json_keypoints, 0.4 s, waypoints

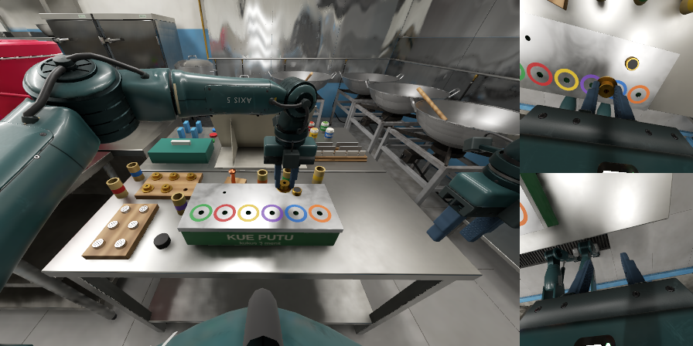R 296 -341 195, -1 0 -100, 0 -100 0, 50. L 454 -59 173, 0 1 -100, 0 -100 -1, 26. Base. Head 1 38. Camera 116 1 468, 79 1 -62, 1 -100 0
{"right": {"points": [296.8, -340.6, 314.5, 296.1, -305.8, 194.5, 296.2, -375.7, 194.5]}, "left": {"points": [454.0, -59.4, 292.6, 454.1, -81.7, 172.4, 454.0, -35.7, 172.7]}, "base": [0.0, 0.0, 0.000], "head": [0.013, 0.664]}

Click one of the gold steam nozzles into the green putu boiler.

{"right": {"points": [295.3, -340.6, 314.7, 295.2, -305.6, 194.7, 295.3, -375.5, 194.7]}, "left": {"points": [419.5, -145.7, 277.3, 420.6, -155.4, 157.3, 420.6, -135.4, 157.3]}, "base": [0.5, -0.4, 0.000]}
